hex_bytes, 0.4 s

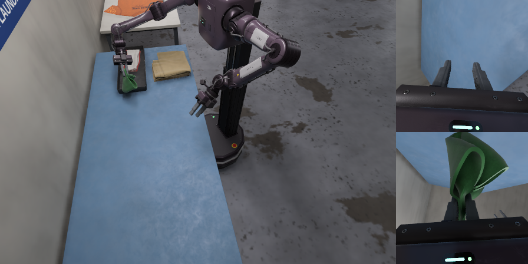R -452 904 1136, 22 52 -82, 88 26 40, 11. L -16 878 785, -61 71 -35, 61 71 35, 40. Base. Camera 1105, 0 80 60, 100 0 0

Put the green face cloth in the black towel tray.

7FE7FD8027F38167EBF5C7FC801801800800800A2C876454867
